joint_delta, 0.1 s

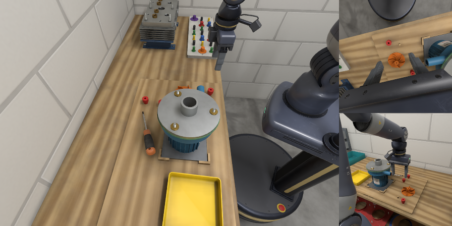R joints -23 17 95 0 68 -8, 409 146 216, 1 0 -100, -51 86 -1, 66. Torso joints 518. Base. Camera 262 693 596, 33 -52 -78, -85 -53 0

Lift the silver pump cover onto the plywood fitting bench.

R441506443500551514500
